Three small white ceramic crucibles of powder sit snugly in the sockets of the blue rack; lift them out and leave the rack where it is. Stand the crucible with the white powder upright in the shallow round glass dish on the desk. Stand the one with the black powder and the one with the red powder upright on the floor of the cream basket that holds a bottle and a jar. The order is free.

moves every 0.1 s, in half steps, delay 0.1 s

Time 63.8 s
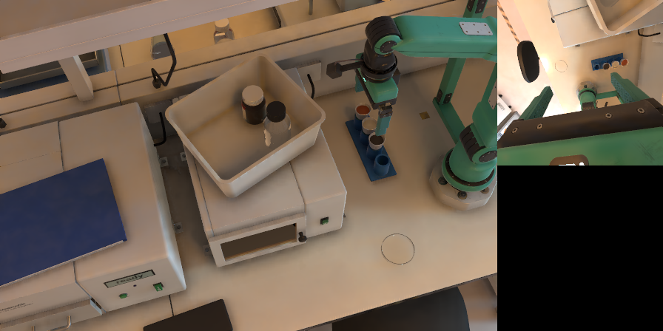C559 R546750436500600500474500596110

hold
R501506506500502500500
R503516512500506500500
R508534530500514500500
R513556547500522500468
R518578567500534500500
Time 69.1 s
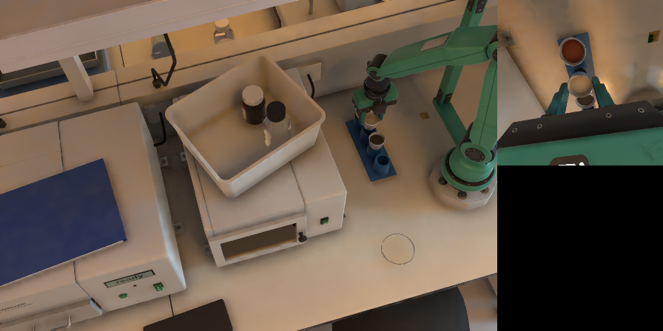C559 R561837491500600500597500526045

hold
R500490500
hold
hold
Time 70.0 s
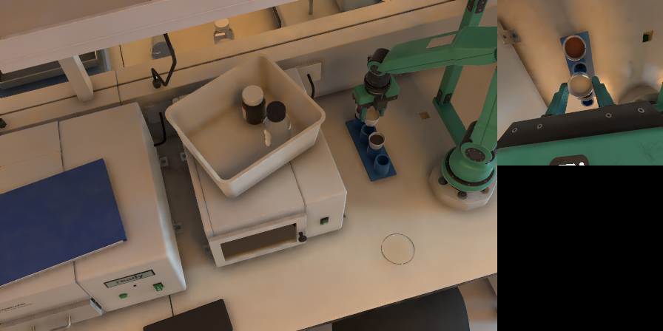C559 R561832490500600500596500529045

R477438389500452500500
R477438369500442500500
R480450354500432500500
R488466347500428500500
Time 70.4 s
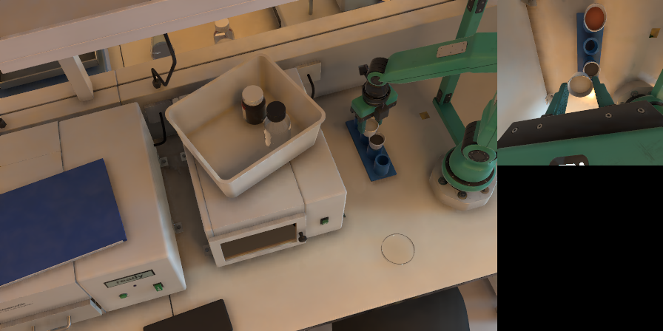C559 R557823473500600500586500551045

R497492344500424500500
R507516344500422500500
R521544349500422500500
R531564356500424500500
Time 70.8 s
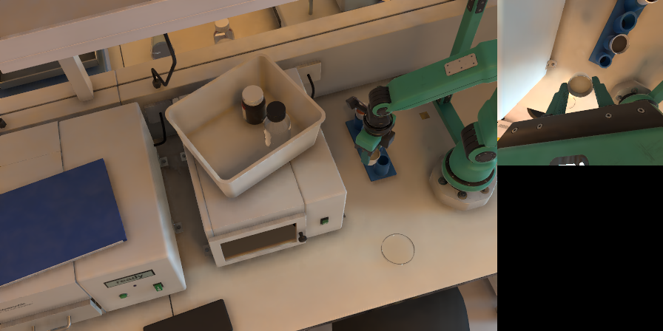C559 R555820447500600500556500583045

R541582369500430500500
R548592377500434500500
R554598386500440500500
R554598396500444500500
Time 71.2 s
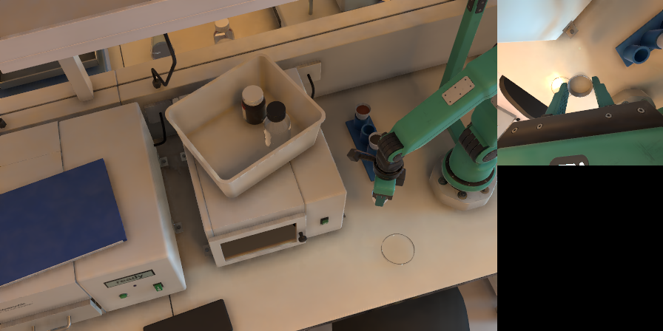C559 R561832424500600500517500599045

R549592412500454500500
R542582432500464500500
R531568451499474502500
R522554467499482502500
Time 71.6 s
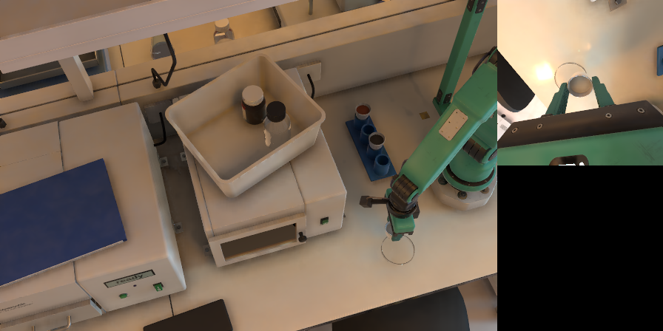C559 R569847408500600500489500599045

R514542481
R508530489500494500500
R505522494
R502514497
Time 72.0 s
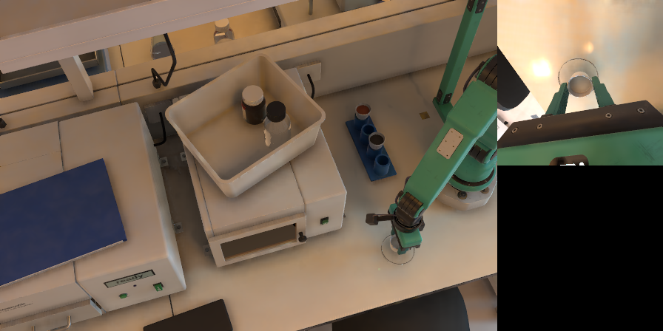C559 R572855403500600500481500598045

R501508498
hold
R500502500
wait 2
R500502500500500500526
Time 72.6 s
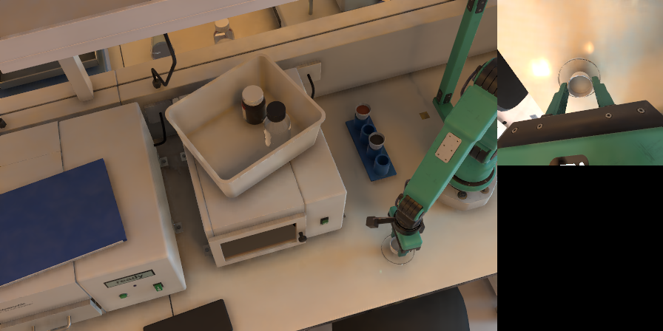C559 R573857403500600500480500598045

hold
hold
hold
R500492500
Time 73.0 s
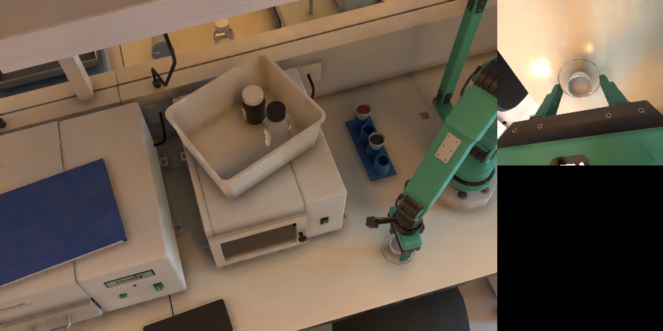C559 R573857403500600500480500598071

R497478500
R488460506500504500500
R477442518500512500500
R463434544499524502508
